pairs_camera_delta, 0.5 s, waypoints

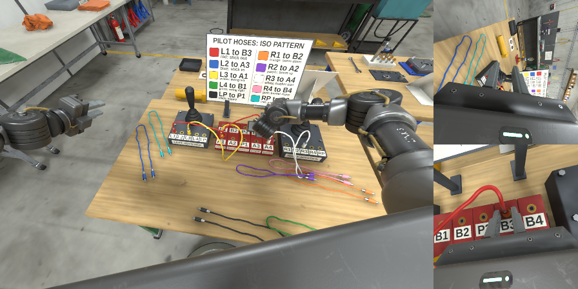R 200 -85 839, 10 -9 99, 99 9 -9, 23. L -401 -124 578, 19 -44 88, 51 -72 -47, 27. Base. Head -10 53. Camera 692, 0 -60 -80

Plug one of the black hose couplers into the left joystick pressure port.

R: position x=-25 y=-3 z=-121 rotation rx=-2.5 ry=-4.4 rz=+5.9 grip=+4 | L: position x=+0 y=+0 z=+0 | base forward=+0 left=+0 turn_left=+0.0
